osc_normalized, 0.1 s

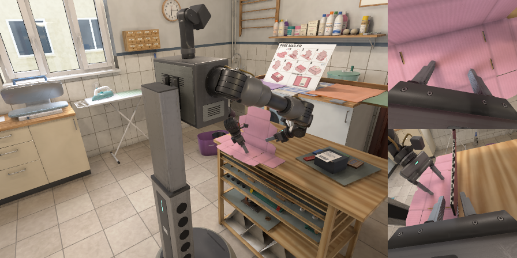R 573 -80 951, -15 83 -54, 99 15 -3, 36. L 476 40 868, 40 -20 -89, -46 -89 0, 80. Base. Camera -545 -894 1609, 51 76 -40, 82 -57 -6

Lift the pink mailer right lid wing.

[0.003, -0.082, 0.007, -0.088, -0.003, -0.031, 0.34, 0.000, 0.000, 0.000, 0.000, 0.000, 0.000, -0.45, 0.000, 0.000, 0.000]
